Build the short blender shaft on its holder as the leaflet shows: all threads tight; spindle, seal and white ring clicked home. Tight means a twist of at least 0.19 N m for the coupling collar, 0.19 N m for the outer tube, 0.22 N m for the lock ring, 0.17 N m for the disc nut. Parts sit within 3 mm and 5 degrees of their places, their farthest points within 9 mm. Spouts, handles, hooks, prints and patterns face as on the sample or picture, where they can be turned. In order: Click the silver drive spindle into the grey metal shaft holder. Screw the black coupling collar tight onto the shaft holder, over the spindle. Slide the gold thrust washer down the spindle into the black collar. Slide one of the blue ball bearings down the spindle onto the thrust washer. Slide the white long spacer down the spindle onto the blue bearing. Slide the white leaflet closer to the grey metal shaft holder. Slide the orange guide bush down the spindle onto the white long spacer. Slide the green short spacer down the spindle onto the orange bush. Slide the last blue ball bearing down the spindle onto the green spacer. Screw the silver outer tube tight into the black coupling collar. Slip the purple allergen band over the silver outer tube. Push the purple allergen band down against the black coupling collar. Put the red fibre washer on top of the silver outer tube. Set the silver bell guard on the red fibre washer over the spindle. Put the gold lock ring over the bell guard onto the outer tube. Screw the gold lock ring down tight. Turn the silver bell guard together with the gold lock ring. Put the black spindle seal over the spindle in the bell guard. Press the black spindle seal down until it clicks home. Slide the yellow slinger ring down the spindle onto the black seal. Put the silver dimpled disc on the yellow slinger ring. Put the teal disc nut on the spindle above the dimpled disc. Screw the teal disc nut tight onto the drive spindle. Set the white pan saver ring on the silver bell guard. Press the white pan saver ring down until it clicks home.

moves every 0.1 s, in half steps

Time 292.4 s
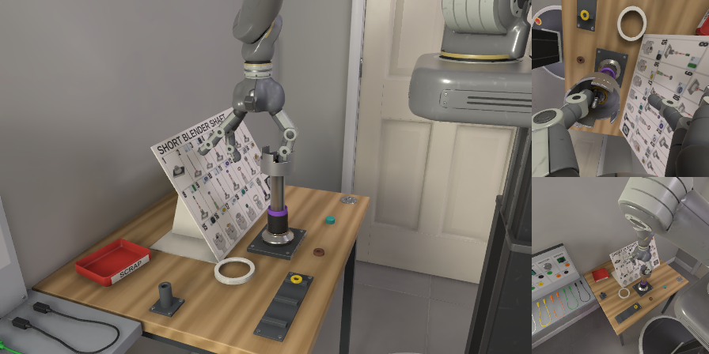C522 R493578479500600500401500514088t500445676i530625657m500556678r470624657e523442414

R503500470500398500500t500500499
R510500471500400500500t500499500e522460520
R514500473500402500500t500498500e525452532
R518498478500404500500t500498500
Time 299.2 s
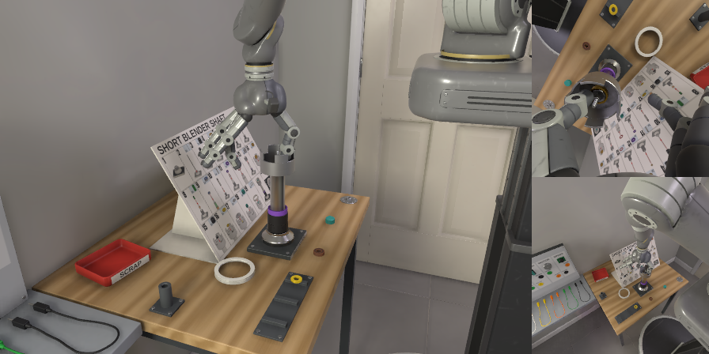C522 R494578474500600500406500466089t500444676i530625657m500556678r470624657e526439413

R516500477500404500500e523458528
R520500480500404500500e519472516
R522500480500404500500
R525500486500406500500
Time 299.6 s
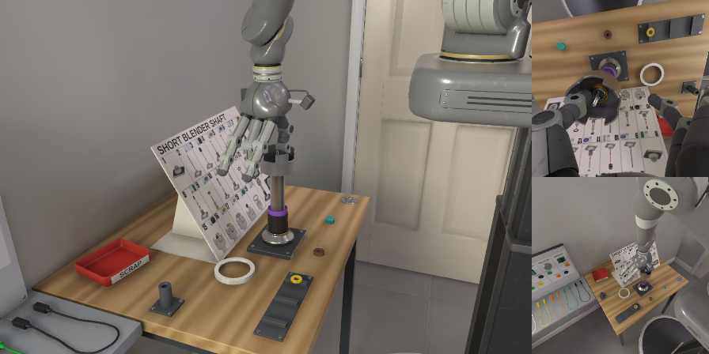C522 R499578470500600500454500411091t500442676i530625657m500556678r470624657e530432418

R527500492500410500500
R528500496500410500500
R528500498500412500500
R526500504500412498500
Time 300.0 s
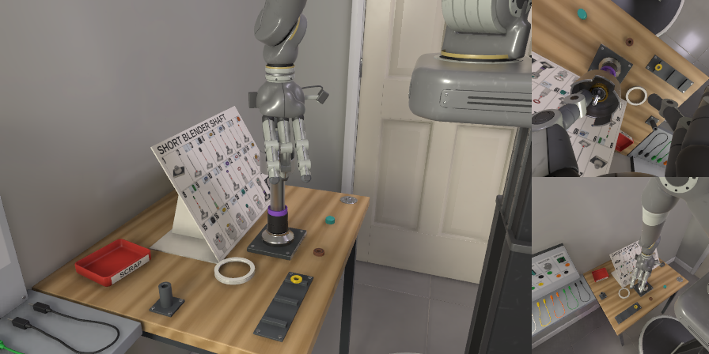C522 R505578469500600500521500402091t500442676i530625657m500556678r470624657e533427423

R527500508500412498500
R525500512498412500500
R523500516498412500500
R520500518500412500500
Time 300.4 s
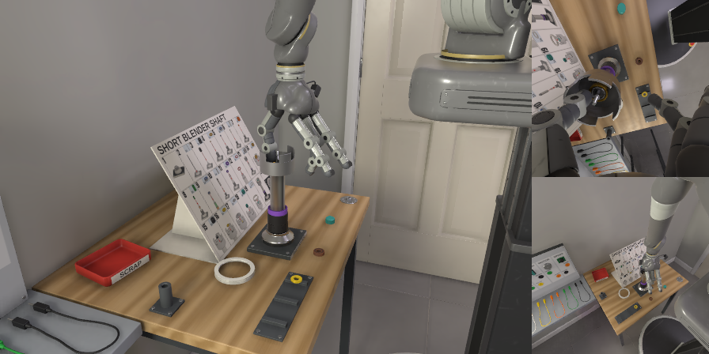C522 R510578472500600500578500437091t500442676i530625657m500556678r470624657e535422432

R518500521500412500500
R514500525500410500500
R511498529500408500500
R507500530500406500500
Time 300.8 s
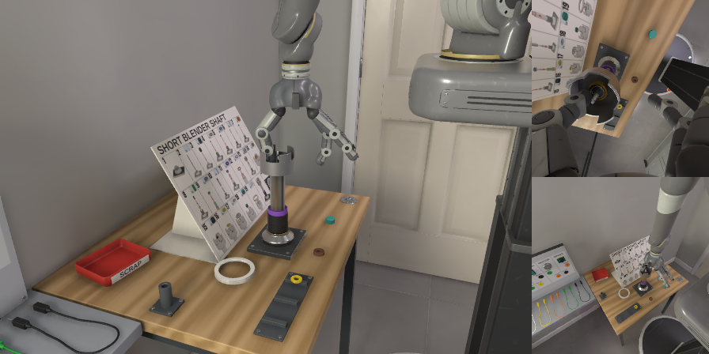C522 R513578478500600500600500503091t500442676i530625657m500556678r470624657e536420442

R503500530500406500500
R498500526500420500500
R496502520500442500500
R499506508500470500500
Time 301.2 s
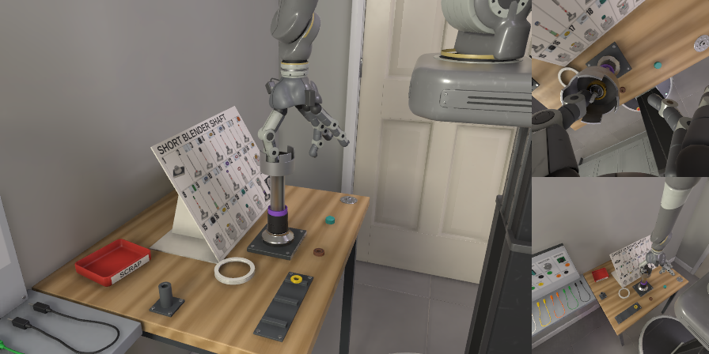C522 R513579483500600500584500554091t500442676i530625657m500556678r470624657e536419450

R500510502
R502508500500500500500
R502506500
hold
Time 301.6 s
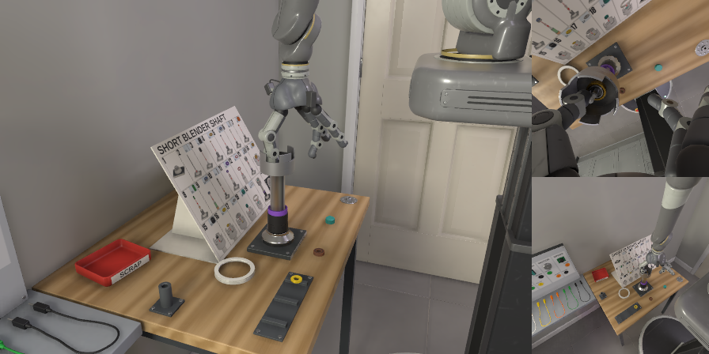C522 R513579483499600499583501555092t500441676i530625657m500556678r470624657e536419452

hold
R503506490502526498500
R504506482502554498500
R504506474502578496500
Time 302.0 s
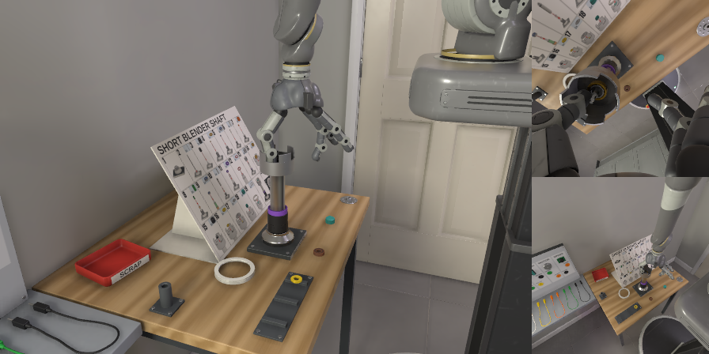C522 R513579480499600499595501531092t500441676i530625657m500556678r470624657e536419450

R499506470502594496500t500500501
R495506470502598498500
R492506475500598498500
R488506477500594496500
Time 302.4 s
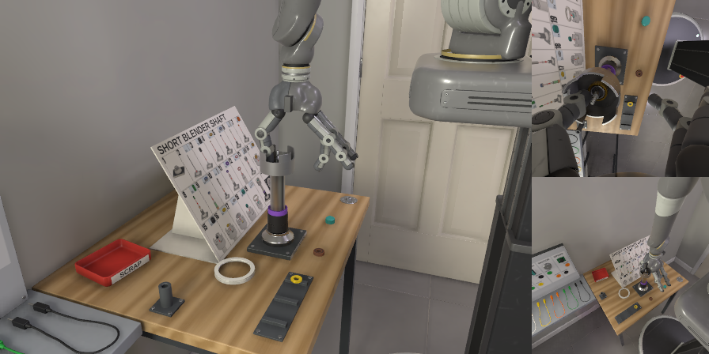C522 R512579474499600500592501460092t500441676i530625657m500556678r470624657e535421439

R482506479500592496500
R480506482500592496500e485526441
R481506486500592498500e485528443
R479504488500590498500t500502500e488526453
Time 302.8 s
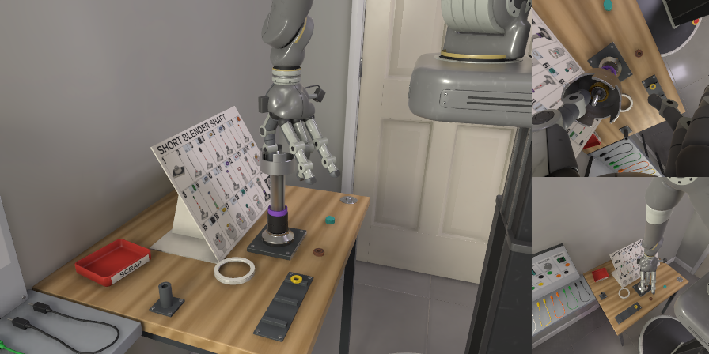C522 R507580470499600501546501411094t500439676i530625657m500556678r470624657e533425427

R477504492498590498500t500503500e487524465
R476504496498592498500e485524471
R476502500498592500500t500504500e484524477
R476502504496594500500e483524483
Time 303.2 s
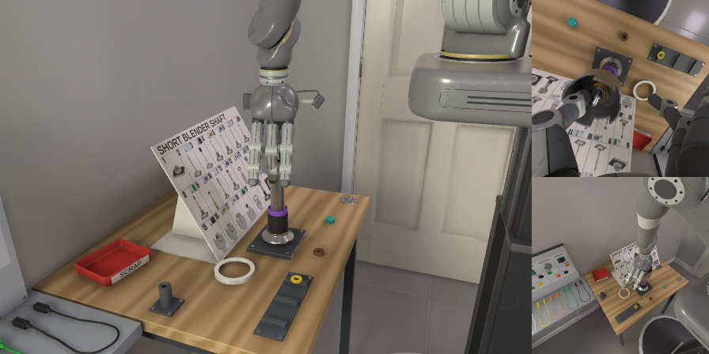C522 R501580469500600501480501402093t500440676i530625657m500556678r470624657e531430419

R477502508496594500500t500504500
R479504512498594500500
R479504514498596500500t500504500
R481504518498598502500
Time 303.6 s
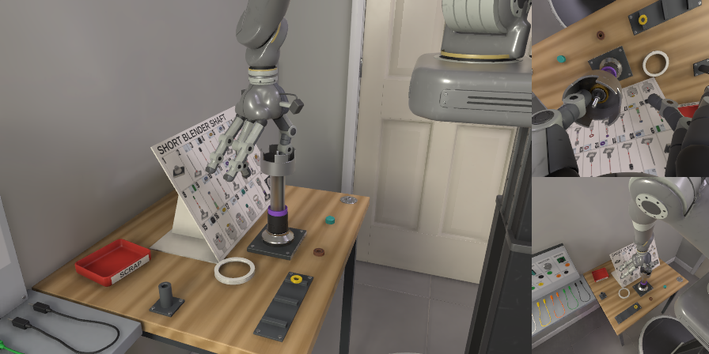C522 R496580473501600501421502439092t500441676i530625657m500556678r470624657e528435416

R484504523498598502500t500504500e477536484
R488502525498600502500e476544476
R490502525498602504500e479530494
R494502527498604504500
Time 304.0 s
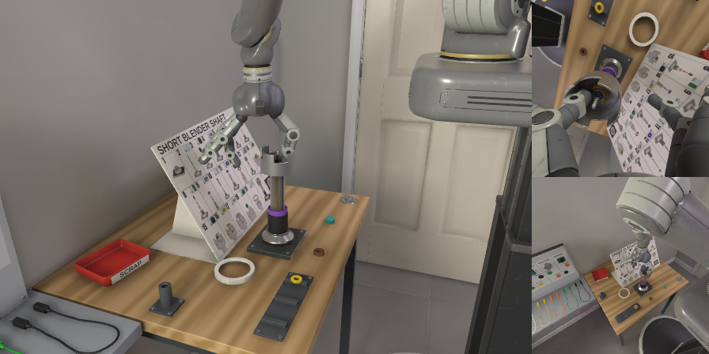C522 R494580479502600500401502510092t500441676i530625657m500556678r470624657e523443413

R501504532500608504500
R505504530500598504500
R504504520500578504500
R501504512502552504500
